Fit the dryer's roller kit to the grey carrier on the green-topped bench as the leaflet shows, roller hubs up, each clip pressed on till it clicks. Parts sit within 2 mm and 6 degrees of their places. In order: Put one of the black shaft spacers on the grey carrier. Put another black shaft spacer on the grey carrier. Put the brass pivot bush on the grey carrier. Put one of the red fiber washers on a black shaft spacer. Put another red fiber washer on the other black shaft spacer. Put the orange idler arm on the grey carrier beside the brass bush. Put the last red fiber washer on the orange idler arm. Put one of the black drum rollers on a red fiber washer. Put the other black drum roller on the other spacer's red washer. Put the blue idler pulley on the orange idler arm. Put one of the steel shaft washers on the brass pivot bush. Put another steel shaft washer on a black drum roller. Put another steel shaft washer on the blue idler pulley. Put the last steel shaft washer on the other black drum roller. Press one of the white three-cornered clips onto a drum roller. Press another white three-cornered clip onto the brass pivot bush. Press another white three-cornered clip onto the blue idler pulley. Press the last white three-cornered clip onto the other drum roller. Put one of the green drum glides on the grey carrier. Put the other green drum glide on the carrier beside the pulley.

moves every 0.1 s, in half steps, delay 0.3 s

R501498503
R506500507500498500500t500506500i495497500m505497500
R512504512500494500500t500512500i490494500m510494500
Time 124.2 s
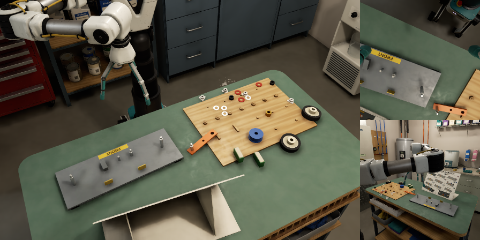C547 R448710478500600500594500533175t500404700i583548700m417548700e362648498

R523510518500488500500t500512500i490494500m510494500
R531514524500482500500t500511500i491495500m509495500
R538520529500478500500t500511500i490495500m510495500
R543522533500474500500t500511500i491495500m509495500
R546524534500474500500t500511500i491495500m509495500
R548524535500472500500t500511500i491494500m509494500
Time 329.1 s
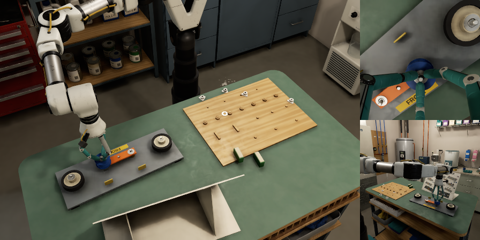C547 R423749434500600500424500565012t500490699i512507700m489507699e386664515

Rt500506498i491495496m508495497
Rt500498499i498499498m501499499
Rt500493500i503502500m496502500
Rt500492500i504503500m495503500
Rt500494501
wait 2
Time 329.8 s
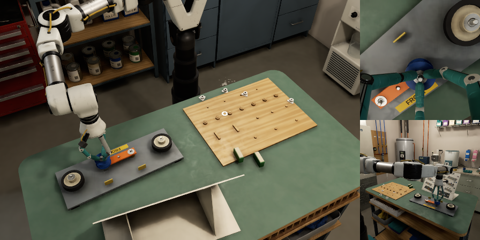C547 R423749434500600500424500565014t500487698i512507699m488507699e386664516

R503492504t500501500
R506476506
R515458511500502500500
R543452526500504500500
R572456543500506500500
R599468560500506500500
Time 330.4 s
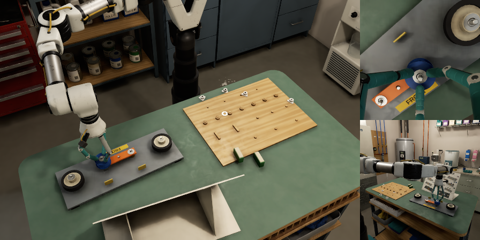C547 R423748434500600500424500565024t500482699i516509699m484509699e386664516

R617478570500508500500
R624486577500508500500
R628492579501508498500
R629496577501508498500
R629496577501508498500e528498470
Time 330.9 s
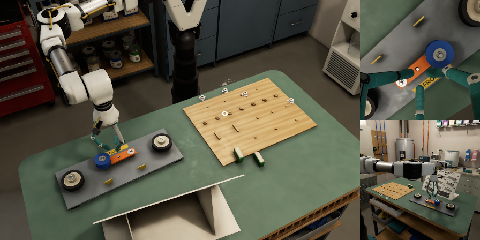C547 R436741442500600500426500567024t500482699i516510699m484509699e386663516

R629498577501510498500e537494463
R628496579500510500500e547496457
R628498579502510501500e548500456
R628496579500508500500e560500451
R628498579501508498500
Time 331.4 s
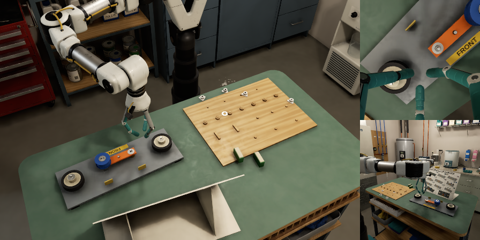C547 R462741456500600499430500572024t500482699i516510699m484509699e391662511

R628498579501508498500
R628498579501508498500
R628498579501508498500
R629498577500508500500
R629498577500508500500
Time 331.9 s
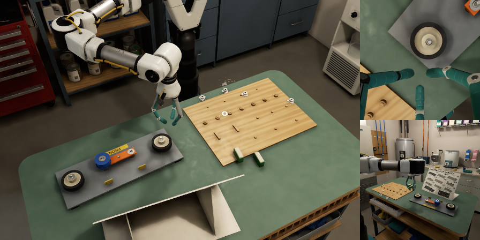C547 R489741473500600500435500576024t500482699i516510699m484509699e407662498

R628498579500508500500e611498454
R628502579501508498500
R626508578501510498500
R624516577501510498500
R612530570500508500500
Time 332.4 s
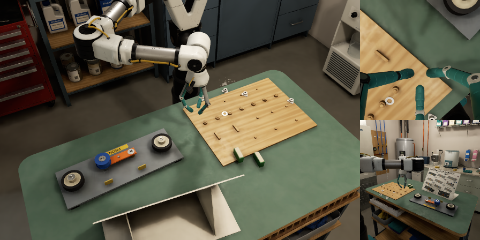C547 R512741486500600500439500579024t500482699i516510699m484509699e425663489

R596542558500506500500
R566552542
R541550525
R519538515499502497500
hold
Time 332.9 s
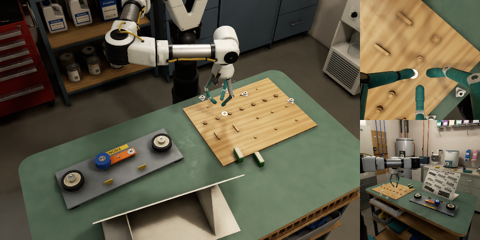C547 R537746500499600500444500583024t500482699i516510699m484509699e453667483

hold
R501500503500500500500
hold
hold
R498510503
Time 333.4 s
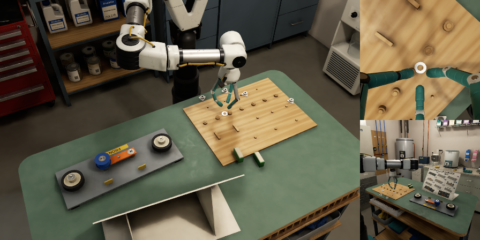C547 R541752502500600500445500583024t500482699i516510699m484509699e455669483

R498522503
R496536503
R499542502
R499544502
R500544504
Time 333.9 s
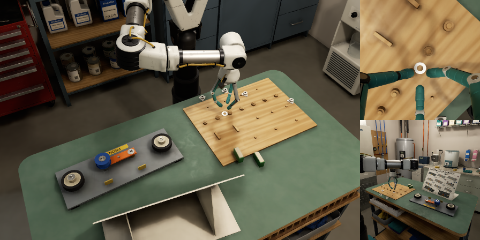C547 R541753502500600500445500583024t500482699i516510699m484509699e455670483

R500536504
R501524503e499506502
R501512503
hold
Rt500499500m501500500
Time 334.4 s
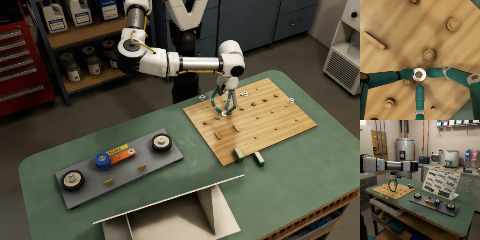C547 R540763502500600500445500583024t500482699i516510699m484509699e455675484

hold
Ri500499501
hold
Rt500502499i497498499m503498499
Rt500507498i492495497m508495497
Rt500510497i489493496m511493496
Ri491495497m509495497
hold
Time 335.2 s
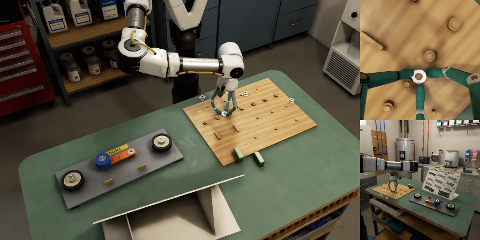C547 R540764502500600500445500583021t500483699i515509699m486508699e455674484

hold
Rt500504499i494497498m506496498
Rt500501500i498499500m502499500
Rt500496502i503502502m497502502
R501498503t500495502i505503502m495503502
R501494503t500494502i506504502m494503502
R501490503t500494501i505503501m495503501
R501480503t500496501
R501466503t500499500i501500500m499500500
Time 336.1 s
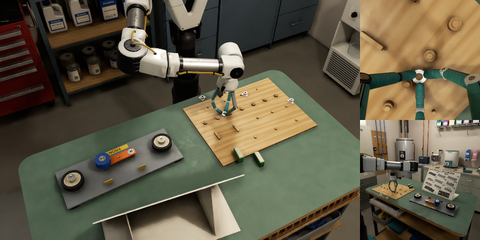C547 R540764502500600500445500583016t500485698i513507699m487507699e455674484

R501454503t500502500i499499500m501499500
R502448501
R502452501
R501462503
R501474503
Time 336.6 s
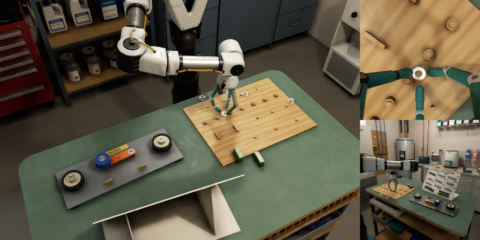C547 R540760503500600500445500583027t500480700i517510700m483510700e455672484

hold
hold
hold
hold
R501508503
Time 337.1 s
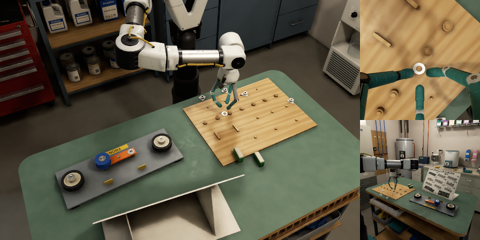C547 R540753502500600500445500583024t500482700i516509700m484509700e454669483

R501520503
R501534503
R501540503
R501542503
R501542503
R501534503
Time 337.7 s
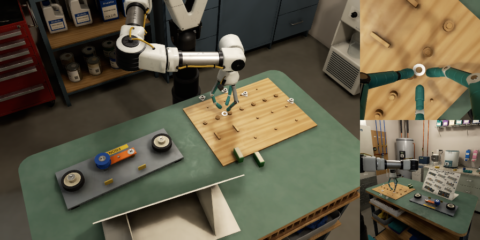C547 R540756502500600500445500583024t500482700i516509700m484509700e455671484

R502522501
R501510503
R501504503
hold
hold
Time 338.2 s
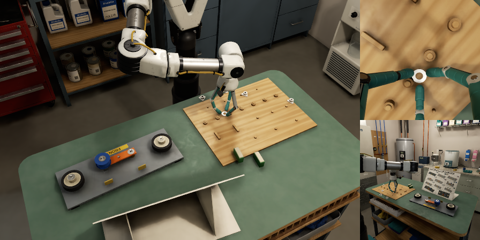C547 R540763502500600500445500583024t500482700i516509700m484509700e455674484

Rt500505500i495498500m505498500
hold
Rt500506500m505498500
Rt500505500i496497500m504497500
Rt500506500i496497500m504497500
Rt500505500i495497500m505497500
Rt500503499i497498499m503498499
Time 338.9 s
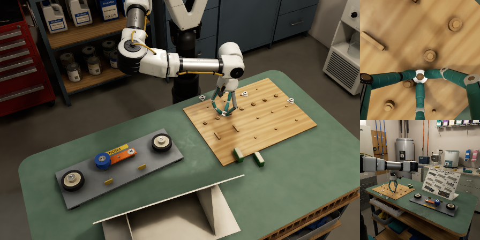C547 R540763502500600500445500583015t500487700i512507700m488507700e455675484

Rt500507497i491495496m509495496
Rt500511495i486492494m513492494
hold
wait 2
R501478503
R497452501
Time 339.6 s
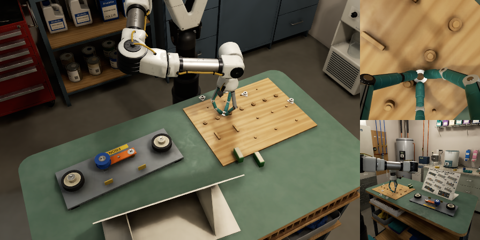C547 R540763502500600500445500583012t500489700i511507700m489506700e455675484

R489418496
R476396486
R448396466499500502500e437442501
R421406449
R396430432
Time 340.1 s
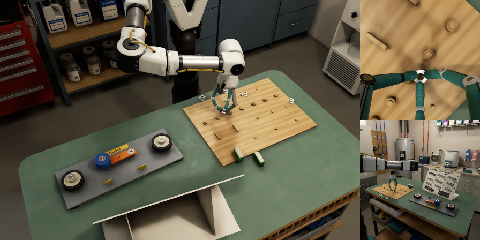C547 R540758502500600500445500583012t500489699i511508700m489507700e454672484

R382452424
R376472419
R374486418
R373494415
R372498417e390496548
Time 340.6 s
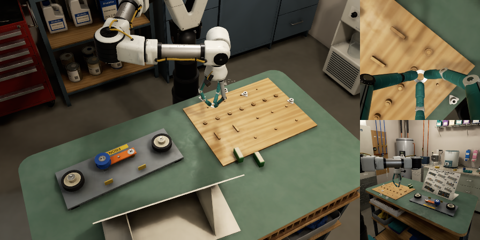C547 R525741492500600500445500583012t500489699i511508700m489507700e436663486

R372498417e398496551
R374498418e403496554
R381496422
R392498430
R412498444
